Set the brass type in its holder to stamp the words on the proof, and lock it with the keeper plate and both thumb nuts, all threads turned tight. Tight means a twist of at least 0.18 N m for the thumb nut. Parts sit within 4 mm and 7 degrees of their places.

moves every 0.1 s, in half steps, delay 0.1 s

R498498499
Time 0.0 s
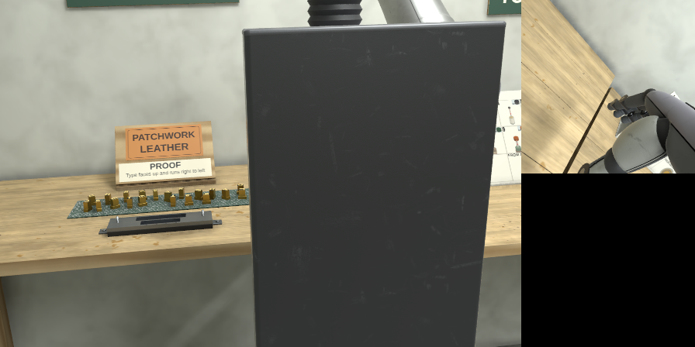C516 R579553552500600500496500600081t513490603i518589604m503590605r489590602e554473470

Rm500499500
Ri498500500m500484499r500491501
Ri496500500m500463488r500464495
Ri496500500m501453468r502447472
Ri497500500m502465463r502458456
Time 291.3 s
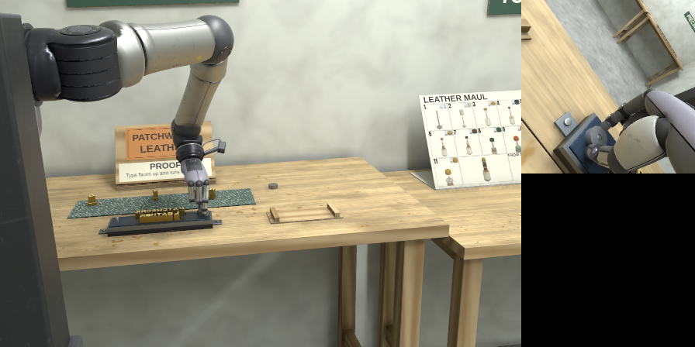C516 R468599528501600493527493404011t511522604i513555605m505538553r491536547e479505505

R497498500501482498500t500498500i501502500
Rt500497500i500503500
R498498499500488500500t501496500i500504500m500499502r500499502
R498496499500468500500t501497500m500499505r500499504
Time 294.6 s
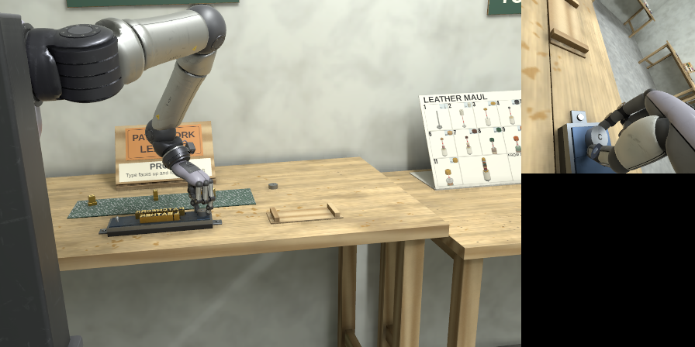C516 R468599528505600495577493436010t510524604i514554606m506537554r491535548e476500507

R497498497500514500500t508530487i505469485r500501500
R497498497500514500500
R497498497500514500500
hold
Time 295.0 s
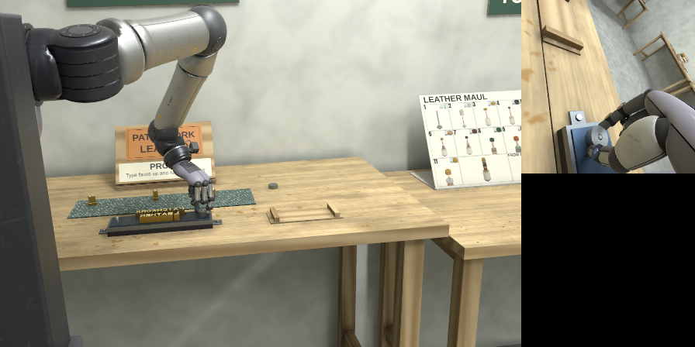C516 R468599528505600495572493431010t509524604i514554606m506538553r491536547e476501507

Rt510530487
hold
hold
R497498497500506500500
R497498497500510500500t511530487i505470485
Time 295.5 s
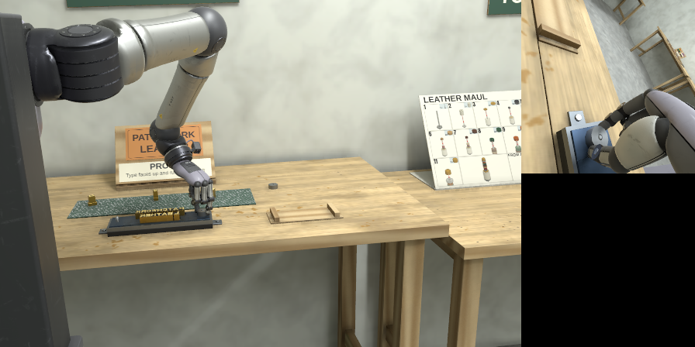C516 R468599528504600495570493429010t509524604i514554606m506538553r491536547e476501507

R497498497500514500500
R497498497500514500500t512530486
R497498497501514498500
R495498496501514498500
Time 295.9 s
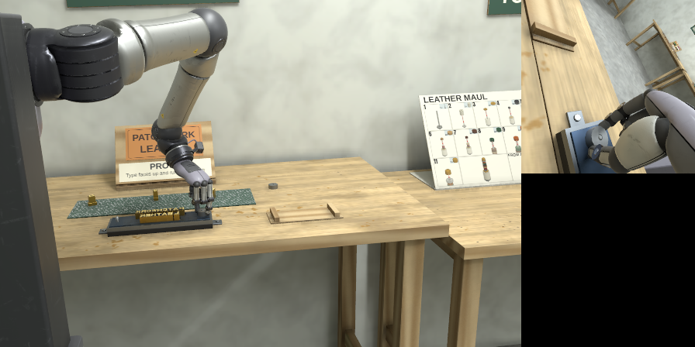C516 R468599528504600495565493425010t509523604i514554606m506538553r491536547e476502507

R497498497500516500500t513531486
R497498497500516500500
hold
Rt515531486
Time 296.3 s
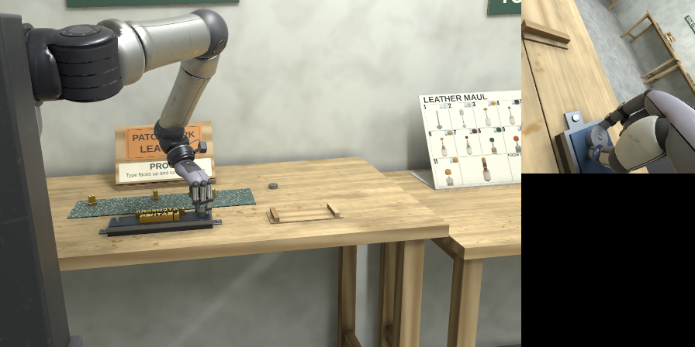C516 R468599527504600494559493420010t509523604i514554606m506538553r491536547e476502506

hold
Rt511530486i506471486
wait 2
R505496504t506516495i503485495
R505492504t500499500i500499500
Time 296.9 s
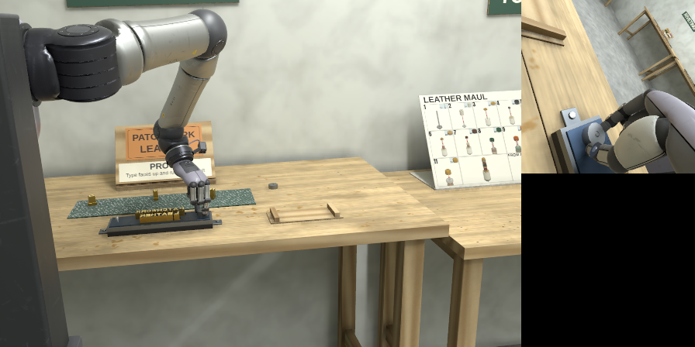C516 R467599527504600494558493419009t512524604i513554605m506538553r491536547e476503506

R505488504t500498500i500501500
R503484503t501498500i499502500
R500484500t501498500i500503500
R497486497500498500500t501495500i500505500m500499502r500499502
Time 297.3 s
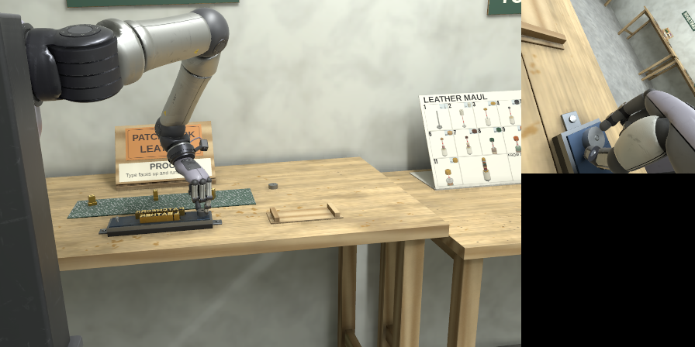C516 R468598528504600494558493419014t512520604i512556606m506538553r491536547e477502506

R497490497500482500500t500496500m500500505r500498505
R498494499500462500500t500498500m500500505r500498506
R498496499500434500500m500500505r500499505
R498498499500412500500m500500504
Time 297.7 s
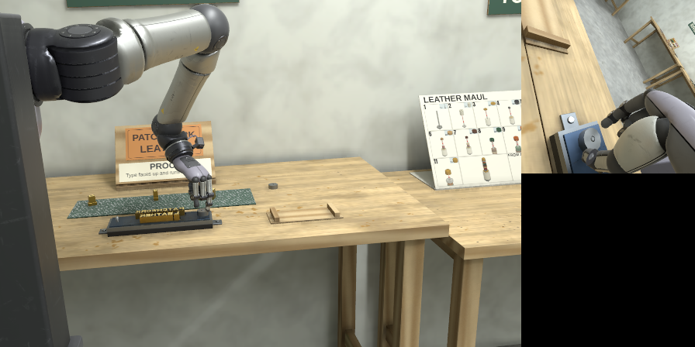C516 R468596528504600495567493426020t512517604i512561606m506537558r491534553e477500506

R496498499500396500500m499499504r500500502
R497498497500392500500
R497498497500404500500m500500501
R497498497500424500500
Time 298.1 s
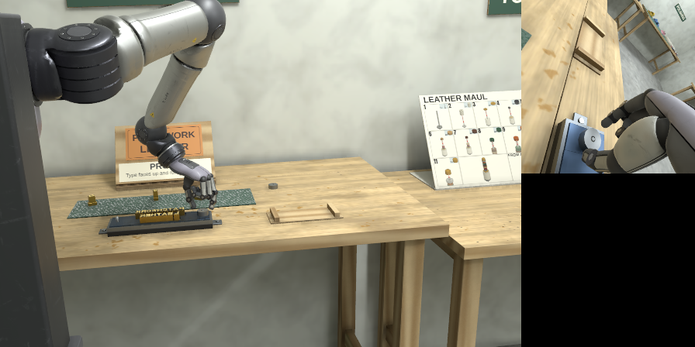C516 R468596528506600498596493473019t512517604i513561606m505536562r491534555e476496506

R497498497500452500500
hold
hold
hold
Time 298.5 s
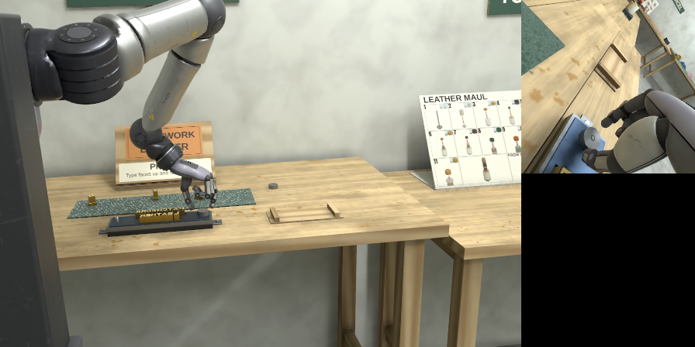C516 R467596527507600499600493500019t512517604i513561606m506537562r491534555e476493505

hold
R500506500
R499512502501500498500
R499514502e502516504
R497512500e503514503
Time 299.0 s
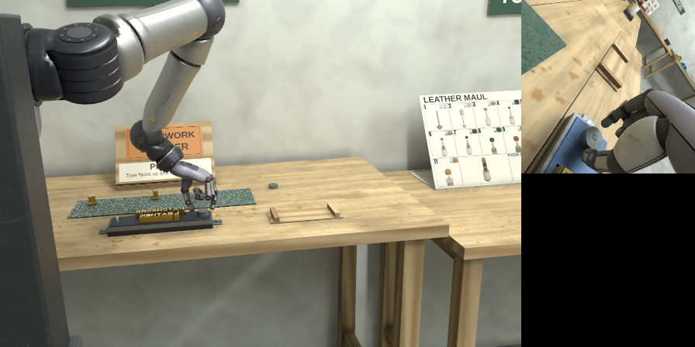C516 R468597528507600500600493500019t512517604i513561606m506537562r491534555e476494505

R498508499e506508499
Re503504500
hold
hold
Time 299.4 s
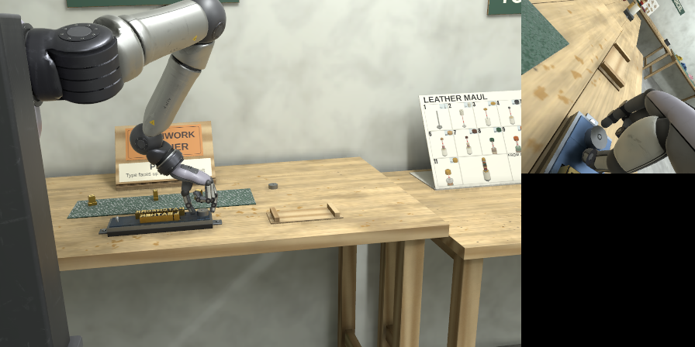C516 R468599528507600500600493500019t512517604i513561606m506537562r491534555e476495505

R498500499500496500500t500504500i500494499
R498500499502492501500t500505500i500493499
R498498499500492500500i500494500
R498498499500494500500t500504500i500501500
Rt500504500i500501500
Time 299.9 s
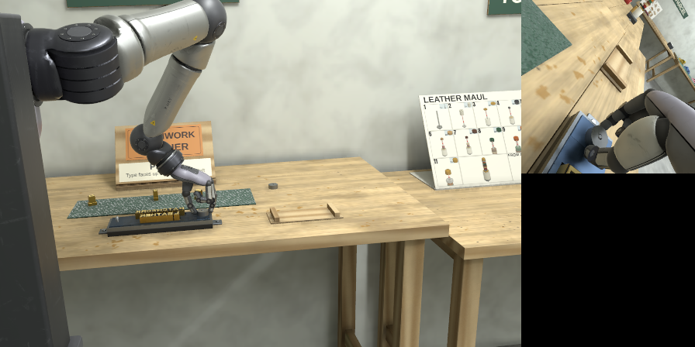C516 R468599528507600500600493503013t512521604i512557606m506537562r491534555e476495505

Rt501505499i501492498
R498498499500504500500t502516495i503480494m500500498r500500498
R500498500500508500500t503526489i505471488m500500497
R498498499500512500500t503528488i505471487r500500498
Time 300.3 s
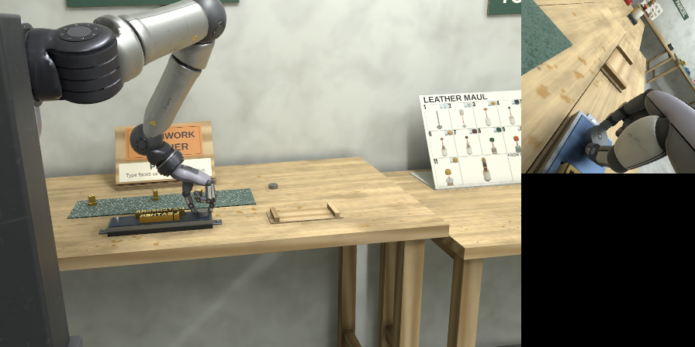C516 R468599528507600500600493503010t513523604i513555605m506537561r491534554e476495505

R498498499500514500500t503529488i505471487m500500497r500500498
R498498499500514500500r500500498
R498498499500514500500m500500497r500500498
R498498499500514500500r500500498
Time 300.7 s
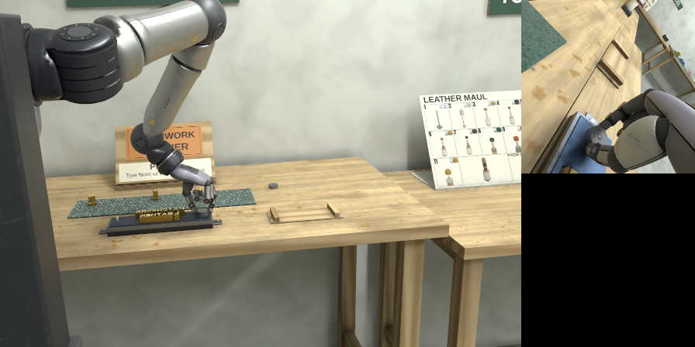C516 R468599528507600500600493496010t512523604i514555605m506537557r491534552e476496505

R498498499500514500500
R498498499500514500500t505529487m500500498r500501498
R498498499500514500500
R498498499500514500500
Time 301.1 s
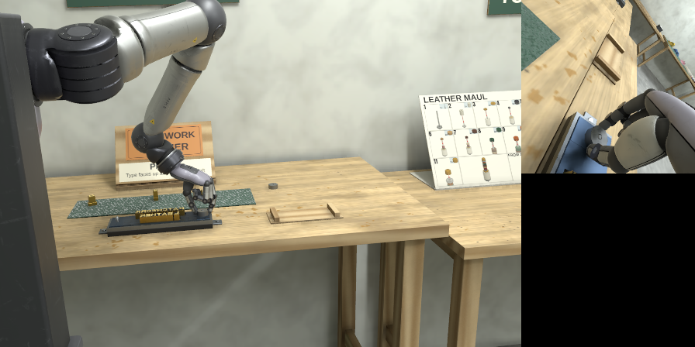C516 R468599528506600499599494488009t511524604i514555605m506537555r491535549e476496506

R498498499500514500500m500501498r500501498
R498498499501514498500
R498498499501514498500
R498498499500514500500t508529488
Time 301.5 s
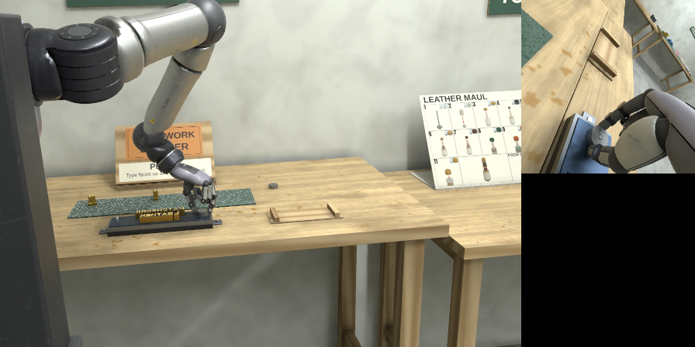C516 R468599528506600499598493480010t510524604i514555605m506538553r491536547e476497506

R497498497500514500500
hold
Rt510529487
hold
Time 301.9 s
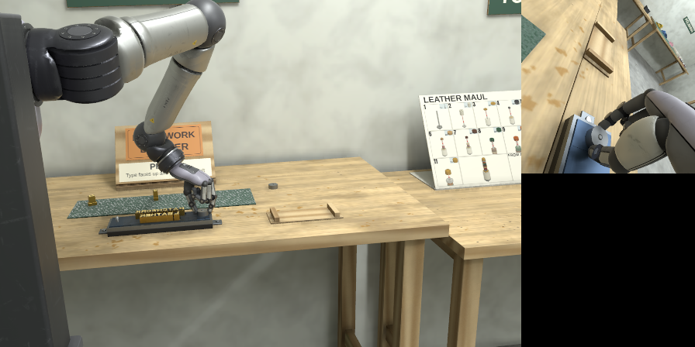C516 R468599528507600498596493474010t509524604i514554605m506538553r491536547e476498506

R497498497500502500500
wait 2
R500498497500506500500t511529487
R498498496500510500500
R498498496500514500500
R498498496500514500500
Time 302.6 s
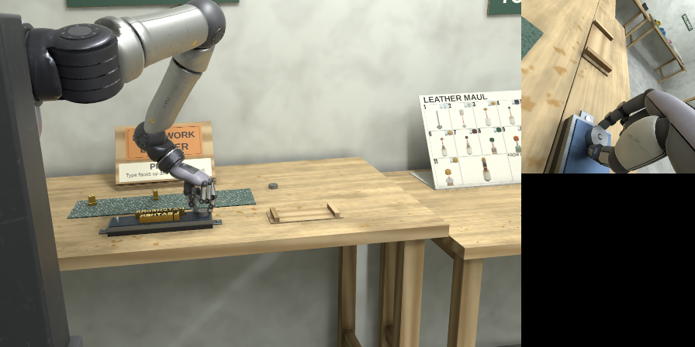C516 R468599528506600498596493472010t510524604i515555605m506538553r491536547e476498506

R500498497500512500500t512529487
hold
R498498499
hold
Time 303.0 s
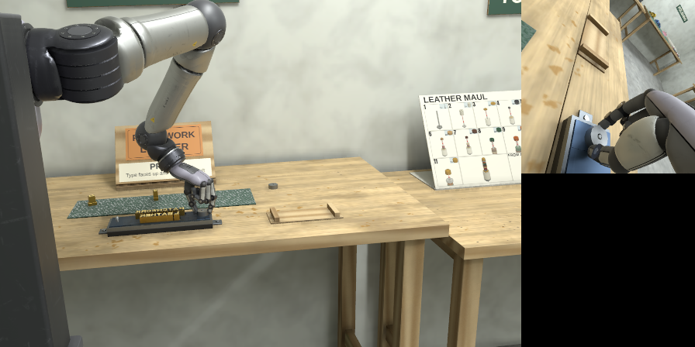C516 R468599528506600497594493466010t510524604i515555605m506538553r491536547e476498506

Rt514529487i504472486
hold
hold
Ri505473488
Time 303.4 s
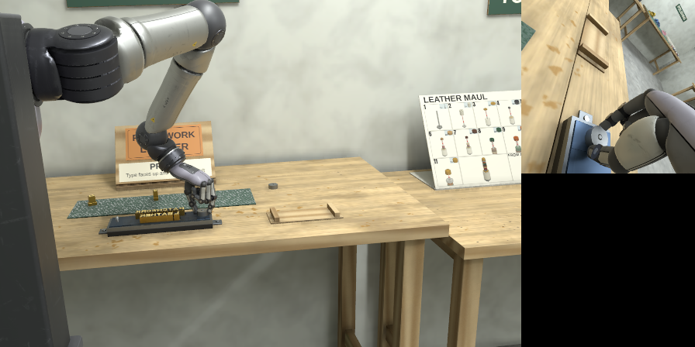C516 R468599528506600497594493466010t510523604i513554605m506538553r491536547e476498506

hold
R501498506
hold
hold
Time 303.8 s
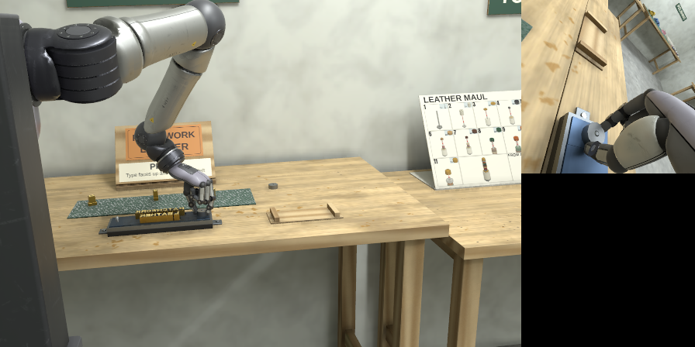C516 R467599526506600497594493466010t515524604i513554605m506538553r491536547e476498506

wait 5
Rt508529487
hold
hold
R501496508t504516495i502486495
R502494507t501500500i500499500
R502492507t501499500i500501500
R501488506503498500500t501498500i500502500
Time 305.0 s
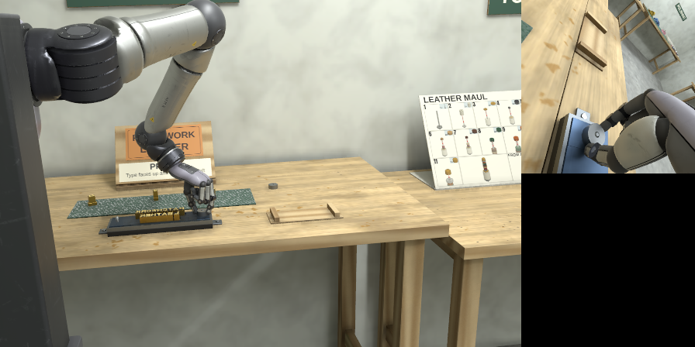C516 R467599527506600497594493465012t513522604i512555605m506538553r491536547e476498506

R500484503503484505500t501498500i500503500
R500482500505464512500t500495500i500505500m500499502r500499502
R500478497503440513500t499496500m500499506r500499504
R498474496501424508500m500498506r500498505
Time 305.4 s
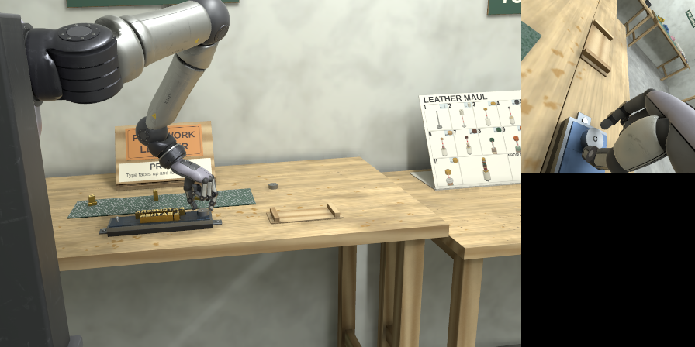C516 R468597528503600500597497476018t514518604i512560605m506537554r491535548e478496504

R497470497500438503500t499500500m500500505r500499505
R497470497500462500500m500500504r500499504
R497478500
R498488499r500500502
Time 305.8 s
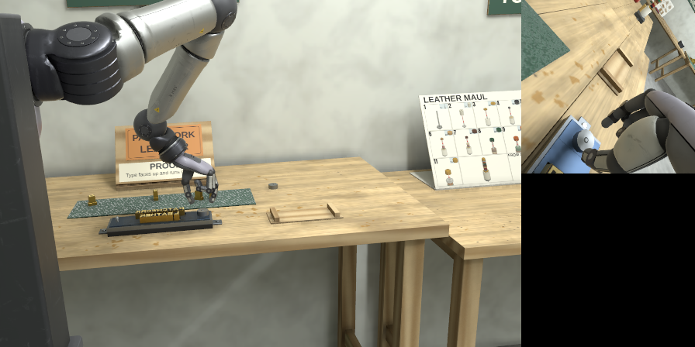C516 R468592527500600500600500507019t513517604i512561605m506536561r491534554e482491499

Rm500500501
R498498499500500500500
R498498499
hold
B501496500
B506486500
